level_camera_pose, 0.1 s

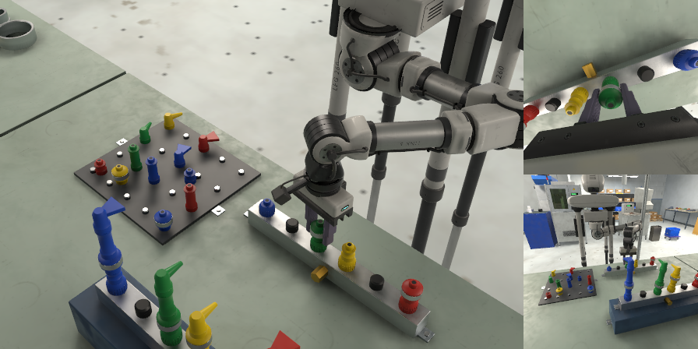R 110 891 814, 2 100 -1, -63 2 78, 35. Base. Camera 966, 0 67 74, 100 0 0
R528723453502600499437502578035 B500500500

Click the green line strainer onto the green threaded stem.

R527726454501600500437501578025
